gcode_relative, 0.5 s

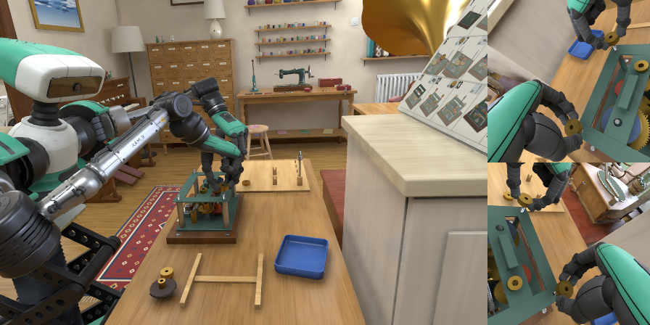R 576 -94 139, 0 0 -100, 79 61 0, 18, tips 15 29 124, 24 62 125, 7 63 125, -10 43 56, -22 42 51. L 579 76 139, -1 -1 -100, -78 63 0, 18, tips 15 -28 124, 24 -60 125, 6 -61 125, -11 -43 56, -22 -42 51. Base. Camera 690 -790 435, -8 94 -33, 100 7 -6

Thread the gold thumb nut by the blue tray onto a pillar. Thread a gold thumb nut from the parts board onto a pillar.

T1 G91 G1 X0.4 Y0.9 Z-3.6 A-0.2 B-0.7 C0.0 S2.7
T2 G91 G1 X0.0 Y-0.6 Z-2.7 A0.1 B-0.5 C0.0 S2.4
T2 M100 (thumb) 0.0 -1.0 -1.0
T2 M100 (middle) -0.2 1.2 -0.3
